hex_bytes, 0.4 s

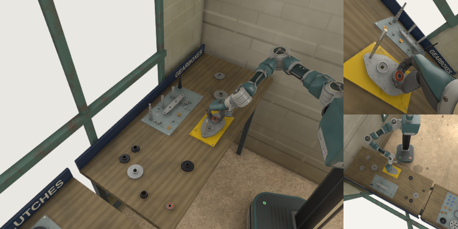R 231 1045 951, 3 100 5, -87 0 50, 29, tips 16 25 124, 24 69 125, 5 68 125, -10 43 56, -22 42 51. Base. Camera 1091, 0 73 68, 100 0 0

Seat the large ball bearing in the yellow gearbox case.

806800861800800800D9D800800800800800800800800800800800800800800800800800800
